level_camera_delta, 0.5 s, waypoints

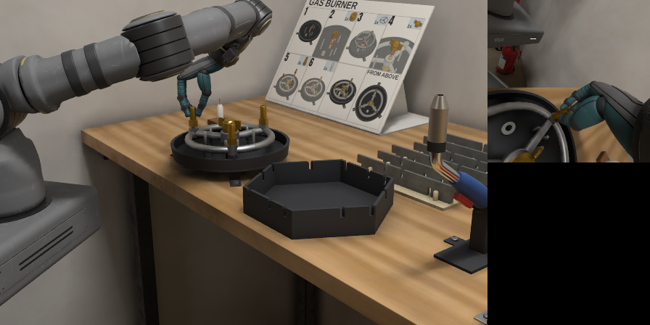R -106 310 1207, -6 100 -4, -95 -5 31, 2, tips 11 30 104, 19 48 106, 3 42 105. Base. Camera 1255, -1 33 94, 100 2 0

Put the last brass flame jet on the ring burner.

R500500497501631501498t506514495i498486495m500498499 B500500500
